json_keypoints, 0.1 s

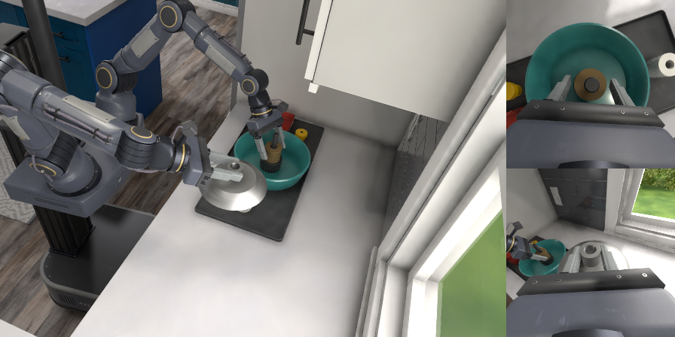R 592 -274 296, 85 38 -37, 41 -91 -1, 37. L 652 51 84, 43 -27 -86, -54 -84 0, 74. Base. Camera 705 -914 955, -8 70 -71, 97 21 10
{"right": {"points": [490.7, -319.7, 340.2, 580.6, -247.9, 295.8, 603.9, -299.8, 295.5]}, "left": {"points": [600.8, 84.3, 187.6, 626.7, 11.8, 84.3, 677.5, 90.9, 84.2]}, "base": [0.0, 0.0, 0.000]}

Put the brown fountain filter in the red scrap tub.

{"right": {"points": [490.6, -319.8, 340.5, 582.6, -252.5, 296.2, 601.9, -295.4, 296.0]}, "left": {"points": [601.3, 84.6, 187.9, 633.4, 21.7, 84.5, 671.8, 81.6, 84.5]}, "base": [0.1, 0.1, 0.000]}
